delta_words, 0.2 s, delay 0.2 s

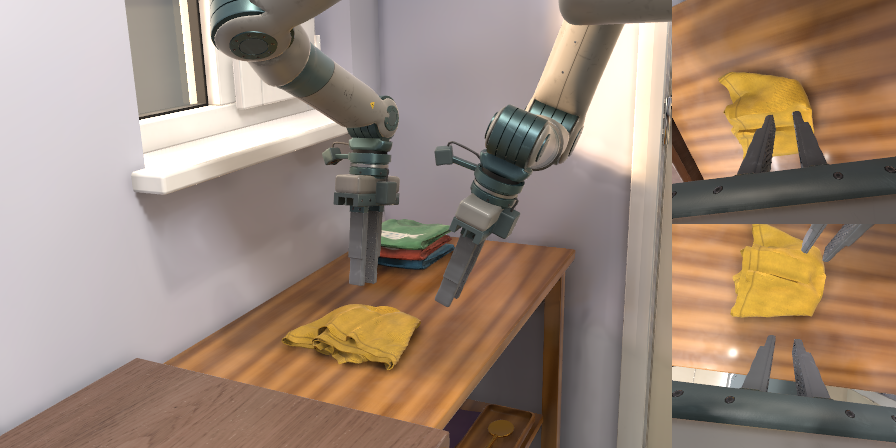R 148 414 1066, -34 92 19, 49 0 87, 26. L 23 422 1176, -10 98 -18, 55 21 81, 27. Base. Camera 1285, -1 27 96, 100 5 0

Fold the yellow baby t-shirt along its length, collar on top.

R left 44 down 7 near 23 tipnear 2 tipright 4 L left 44 up 8 near 26 tipaway 5 ccw 2 tipright 2 B500500500
